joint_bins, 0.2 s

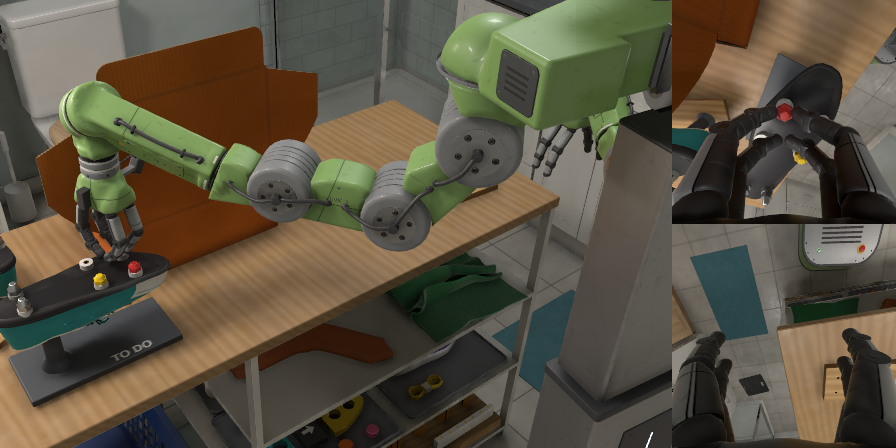R joints 24 -30 83 62 114 155 1, 415 -343 113, 0 0 -100, 0 100 0, 126, tips 18 -74 147, 18 74 147, -18 74 147, -18 -74 147. L joints 49 37 46 28 121 143 105, 448 639 191, -2 5 -100, -85 -52 0, 13, tips 18 15 147, 18 -15 146, -18 -9 144, -18 9 145. Torso joints 748. Base. Camera -613 790 982, 71 -38 -59, -47 -88 1

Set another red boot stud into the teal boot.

128 128 128 128 128 128 128 255 128 128 128 128 128 128 128 128 128 128 128 128 127 126 135 120 142 111 53 0 128 126 127 128 130 127 128 130 127 128 126 127 128 128 128 128
